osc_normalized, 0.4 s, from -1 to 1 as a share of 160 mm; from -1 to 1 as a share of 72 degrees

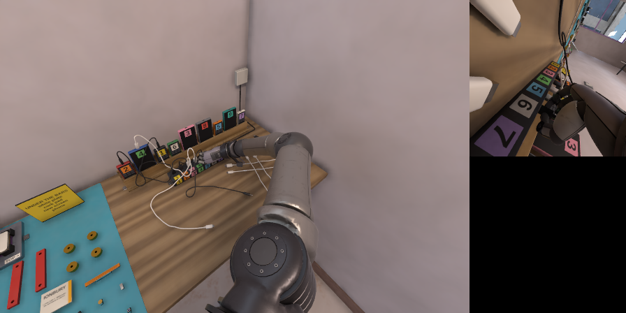R 472 -520 893, 84 -28 -47, 34 94 5, 3, tips 13 28 90, 15 50 93, 5 38 53, -8 36 47. Base. Head -63 46. Camera 83 -71 1494, 31 -62 -72, -89 -45 0

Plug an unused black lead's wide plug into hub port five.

[0.003, 0.003, 0.046, 0.000, 0.000, 0.000, 1.00, -0.021, -0.098, 0.075, -0.027, 0.096, 0.094, 0.000, 0.000, 0.000, 0.000, 0.007, -0.007, 0.000, 0.000, 0.000, 0.000, 0.000]
